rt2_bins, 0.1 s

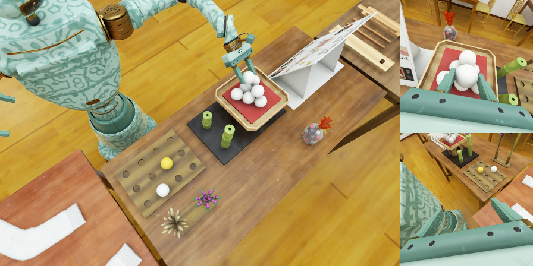R 310 -180 329, 20 71 -68, 97 -25 2, 110. L 431 627 205, 74 19 -65, 25 -97 1, 49. Base. Camera 847 219 945, -35 16 -92, 43 90 0

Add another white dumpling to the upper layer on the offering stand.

0 128 128 128 128 128 128 0 130 134 124 128 128 128 148 128 128 128
